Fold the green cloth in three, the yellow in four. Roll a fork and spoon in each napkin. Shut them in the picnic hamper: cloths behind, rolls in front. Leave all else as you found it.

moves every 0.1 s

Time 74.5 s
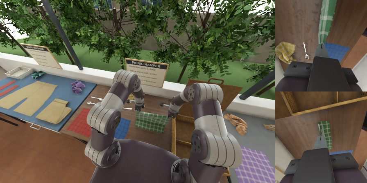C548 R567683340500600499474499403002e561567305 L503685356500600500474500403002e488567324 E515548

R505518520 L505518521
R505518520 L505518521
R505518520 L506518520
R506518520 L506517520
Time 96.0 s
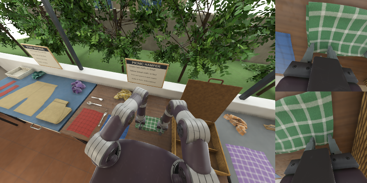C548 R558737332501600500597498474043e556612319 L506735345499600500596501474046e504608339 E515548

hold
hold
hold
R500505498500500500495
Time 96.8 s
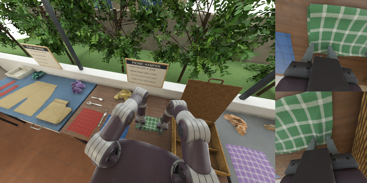C548 R558737332502600500597498474031e556612319 L506735345499600500596501474046e504608339 E515548

hold
hold
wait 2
R500500500
hold
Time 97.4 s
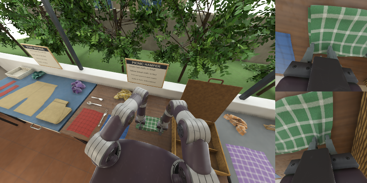C548 R558736332502600500597498474030e556611319 L506735345499600500596501474046e504608339 E515548

hold
hold
hold
R500503498
R499505498
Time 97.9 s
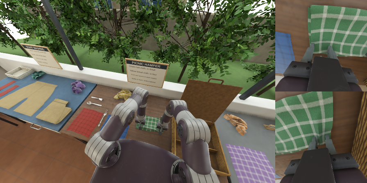C548 R558737332502600500597498474031e556611319 L506735345499600500596501474046e504607339 E515548

hold
hold
hold
R499505498500500501490
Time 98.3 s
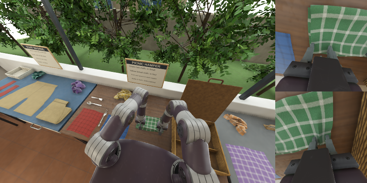C548 R558737333502600500597498474031e556612319 L506735345499600500596501474046e504608339 E515548

R499505498500500501490
R500505498500500500490
R500505497500500500490
R499505498500500500490
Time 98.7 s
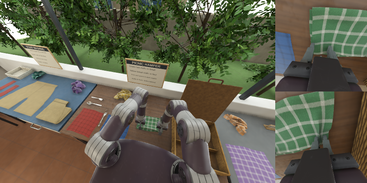C548 R558737333502600500597498474013e556612319 L506735345499600500596501474046e504608339 E515548

R499505498500500500492
R500505497500500500494
hold
hold
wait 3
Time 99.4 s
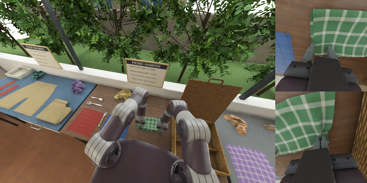C548 R558737333502600500597498474007e556612319 L506735345499600500596501474046e504608339 E515548

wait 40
R500503497 L501501495
R500502497 L502502490
R500501498 L502502490
R500500498 L501503492
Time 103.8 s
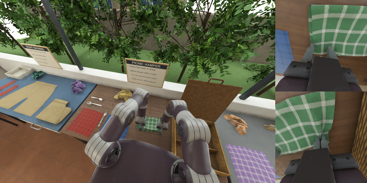C548 R557736332502600500597498474007e556611318 L507736342498600500596502474046e505608336 E515548

L500504496
R500499498 L500505498
L500505499
R499499498 L499506499
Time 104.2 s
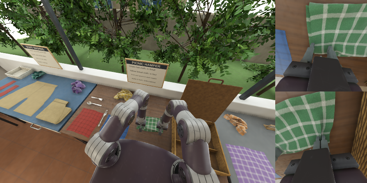C548 R557736332502600500597498474007e556611318 L507738341499600500597501474046e505610335 E515548

L499504499
R500499499
hold
hold
hold
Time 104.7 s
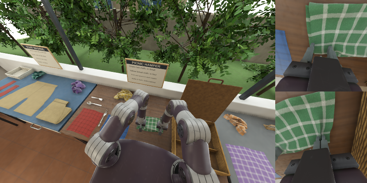C548 R557736332502600500597498474007e556611319 L507738342499600500596501474046e505610336 E515548

hold
R497500500 L499504499500500500490
R494500500 L499504499500500500490
R493499501 L499504498500500500490
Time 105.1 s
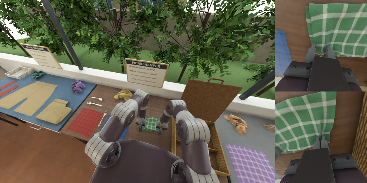C548 R556736333502600500596498474007e555611319 L507738342499600500597501474037e504610336 E515548

R492499501 L499504498500500500490
R493500500 L499504499500500500490
R494500500 L500504499500500500490
R495500500 L500504499500500500490
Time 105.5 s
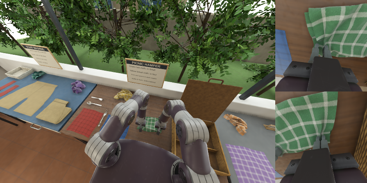C548 R553736333502600500597498474007e553611319 L507738341499600500597501474017e505610336 E515548

R496500500 L500504499500500500491
L500504499500500500491
R499499499 L500504499500500500495
hold
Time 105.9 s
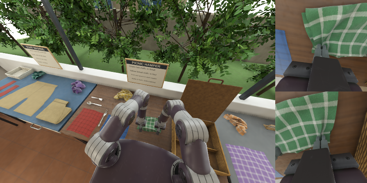C548 R553736333502600500597498474007e552611319 L507738341499600500596501474006e505610336 E515548

hold
hold
hold
L499504499500500500490
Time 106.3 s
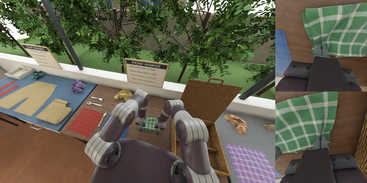C548 R553736333502600500597498474007e552611319 L507738341499600500596501474003e505610336 E515548

R499499499 L499502500
R499496499 L499499500
R500491499500500501500 L499493501
R500485499 L500484502500500499500
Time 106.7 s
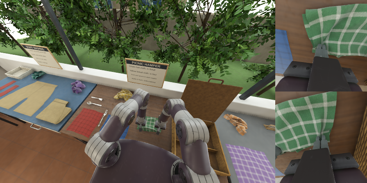C548 R553733333501600500596499474007e552609319 L507736341498600500596501474002e505609336 E515548

R500484499501500501500 L501481503
R500487499 L500484501
R500492499 L499490500
hold
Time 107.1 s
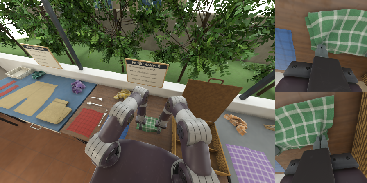C548 R553729333500600501596500474007e552604319 L507730343499600500596501473002e504603336 E515548

L500498500500500499500
hold
hold
hold
hold
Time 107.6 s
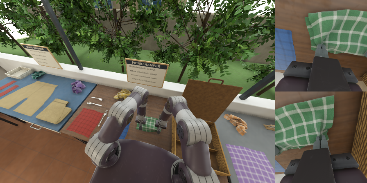C548 R553729333500600501596500474007e552604319 L507730343500600500596500473002e503603335 E515548

R499505499 L495506497
R499511499 L491511496
R499512499 L491513497
R499510499 L493511497
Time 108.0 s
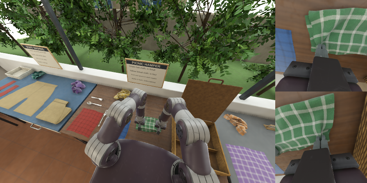C548 R552733333500600500597500474007e552607319 L505734342500600499596500473002e500607334 E515548

R500507499 L496509498
R500506499 L498508498
R500504499 L499507498
R500503499 L499506498
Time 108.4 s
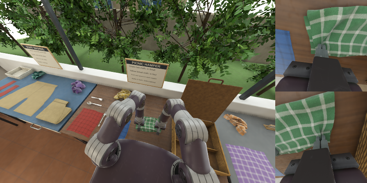C548 R552736333500600501597500474007e552610320 L504737342500600499596500473002e499610333 E515548

hold
L498505499
hold
hold
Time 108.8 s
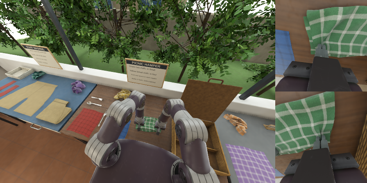C548 R552736333500600501597500474007e552611320 L504737342500600499596499473002e499610334 E515548

R502500499 L498504498501500500512
R504500498 L498504498501500501520
R505500498
R504500498 L499502499500500500508
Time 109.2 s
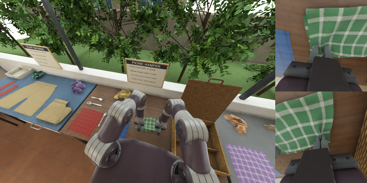C548 R554736333500600501597500474007e553611320 L504738342500600500596500474022e500610335 E515548

R503500499
R503500499 L499502498500500500508
R503500499
R503500499 L499502499500500500509
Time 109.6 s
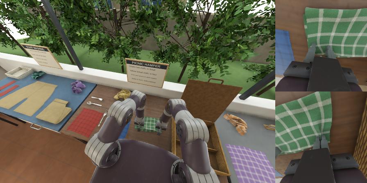C548 R555736332500600501597500474007e554610320 L504738342500600499596500474037e500611334 E515548

R503500498
R504500498
hold
hold
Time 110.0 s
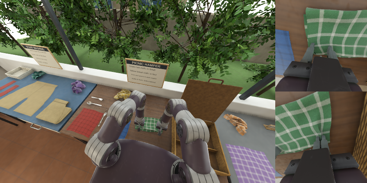C548 R556736332500600501597500474007e555610320 L504738342500600499597500474046e500611334 E515548

hold
hold
L498498498
L499495498
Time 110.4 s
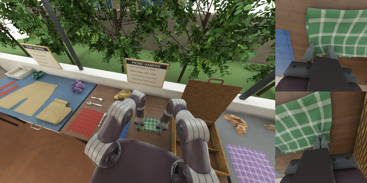C548 R556736332500600501597500474007e555610320 L504737341500600499597500474046e500610334 E515548

L500492499
L502489500
L505489500
L508491500
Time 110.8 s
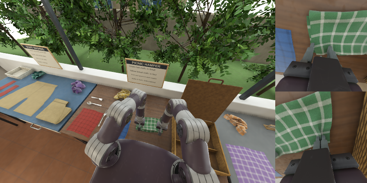C548 R556736332500600501597500474007e555610320 L505733342500600499596500474046e501607334 E515548

L510498501
L509505500
L506508499
L503508500
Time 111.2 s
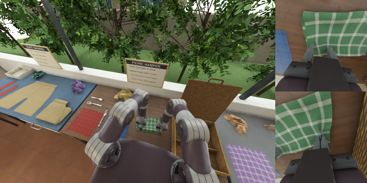C548 R556736332500600501597500474007e555610319 L508735342500600499596500474046e504608334 E515548

L500508500501500500500
L499508500
L500506500500500500497
L500504499500500500500
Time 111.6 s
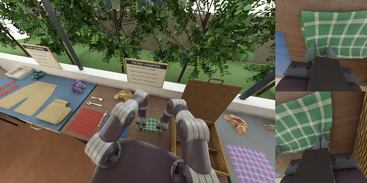C548 R556736332500600501597500474007e555610320 L508738342500600500596500474044e505611335 E515548

L500504500
hold
hold
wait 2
R498500500 L500504500500500500494
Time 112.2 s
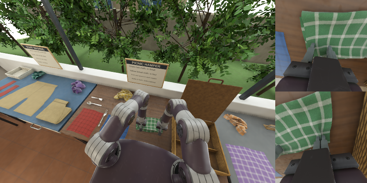C548 R556736332500600501597500474007e555611320 L508738342499600500596501474044e505611336 E515548

R496500501 L500504500500500500490
R496500501
R496500500 L501504500499500500493
R496500500
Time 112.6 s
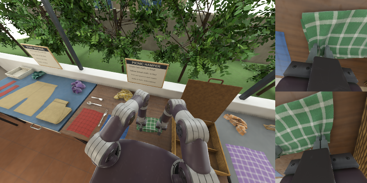C548 R555736332500600501596500474007e554611320 L508738342499600500596501474028e505611336 E515548

R497499500
R498499500
L501504500500500499500
hold
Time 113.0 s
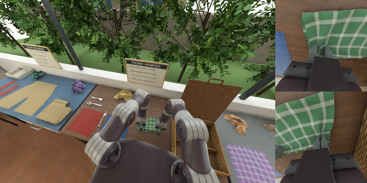C548 R554736333500600501596500474007e553611320 L508738342499600500596501474028e505611336 E515548

hold
hold
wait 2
R500500500
R500501500
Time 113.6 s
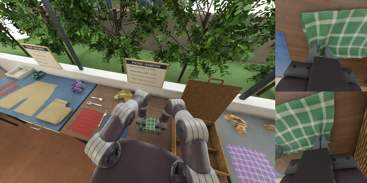C548 R554736333500600501597500474007e553611320 L508738342499600500596501473028e505611336 E515548

hold
hold
R498500500 L501504500500500500495
R497500500 L501504500500500500490
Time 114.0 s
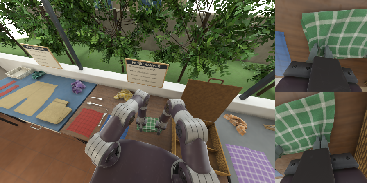C548 R553736333500600501596500474007e553611320 L508738342499600500596501473019e505611336 E515548

R497500501
R497500500 L501504500499500500493
R496500500
R496500500 L501504500500500499494
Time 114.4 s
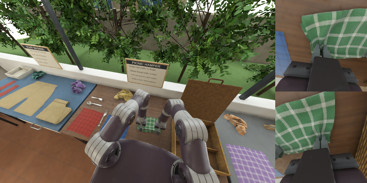C548 R552736333500600501596500474007e552611320 L508738342499600500596501474006e506611336 E515548

R496500501 L501504501500500499494
R497500500
R498500500
hold
hold
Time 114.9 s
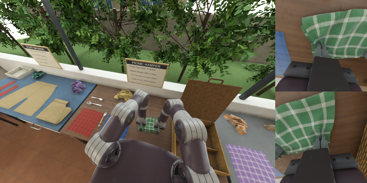C548 R551736334500600501597500474007e551611320 L508738342499600500596500474005e505611336 E515548

hold
R500497500 L500500500
R500493500 L500495501
R499488499 L500487501
R499484498 L500480500
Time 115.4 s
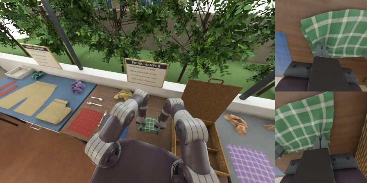C548 R551733333500600501597500474007e551608319 L508735342500600500596500474005e504608335 E515548

R499485499 L500481499
R500490499 L499487499
R500495499 L499494499
hold
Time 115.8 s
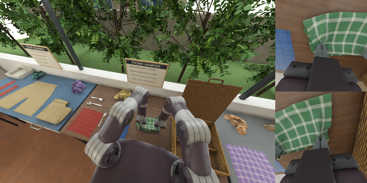C548 R551729333500600501597500474007e551604319 L508730343500600500596500474005e504603335 E515548

hold
hold
hold
R500496500 L500496500
R500492501 L500491502
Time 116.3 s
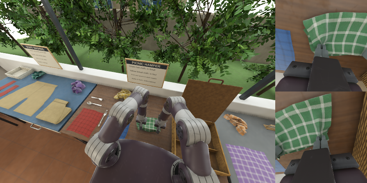C548 R551729333500600500597500474007e551604319 L508729343500600500596500474005e504602335 E515548

R501485504 L501485505
R501480505 L502480506
R501476506 L502477506
R502477505 L501477506
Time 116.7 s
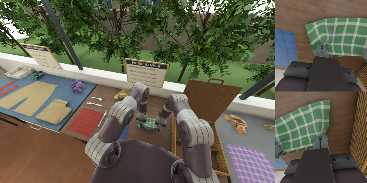C548 R552721335500600501596500474007e551597318 L509722346500600500596500473005e503595336 E515548

R501482504 L500483505
R500489503 L500489503
R500495501 L500495501
hold
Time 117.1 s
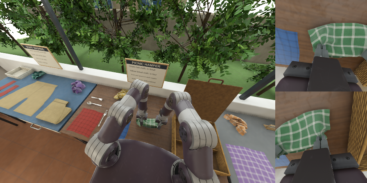C548 R552716337500600501596500474007e552592317 L509717347500600500596500474005e503590336 E515548

R500499499 L500499499
hold
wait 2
R500495500 L500495500
R500490501 L500490501
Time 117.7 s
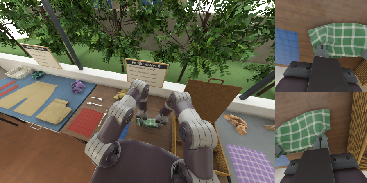C548 R552715337500600500597500474007e552592317 L510716347500600500596500474005e503590335 E515548

R500482502 L501482502
R501476503 L501476503
R501467504 L501467504
R501460504 L501460504
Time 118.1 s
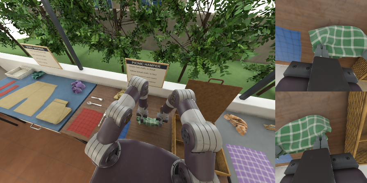C548 R553706338500600501596500474007e552583314 L510707349500600500596500473005e501581333 E515548

R500455504 L501455504
R500453502 L500454502
R500454501 L500454501
R500457501 L500457501
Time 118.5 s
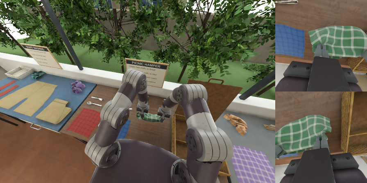C548 R553687340501600501596500474007e553568307 L511688351500600500596500473005e496566326 E515548

R499463500 L500464501
R499470500499500501500 L499471500
R500479500 L500479500
R500487500 L500487500
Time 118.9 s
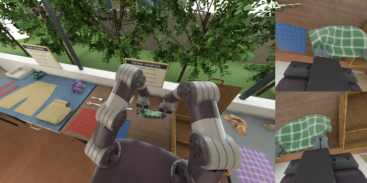C548 R553674340500600500596500474007e553560301 L511675351500600500596500473005e492557320 E515548

R500494499 L500494499
hold
R500499499
hold
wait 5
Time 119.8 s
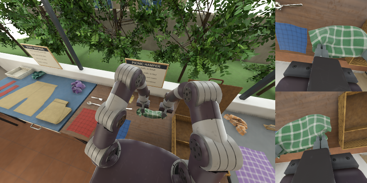C548 R553673340500600500596500474007e553559300 L511674351500600500596500473005e492556320 E515548

B500496500
B500487500
B500475500
L504498498 B500463499
